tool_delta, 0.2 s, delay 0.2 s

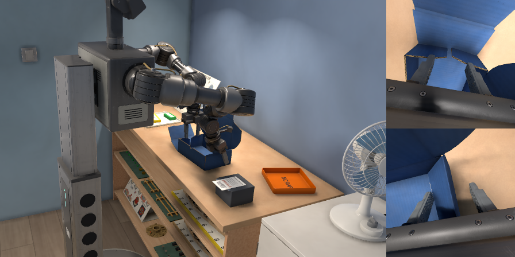R 180 786 1643, 36 90 23, 54 0 -84, 70. L 38 748 1827, 1 100 1, 84 -1 54, 59. Base. Camera 1629, 2 36 93, 100 -6 0

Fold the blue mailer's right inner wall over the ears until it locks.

R496498509499499500460 L501501506501500500501 B500500500
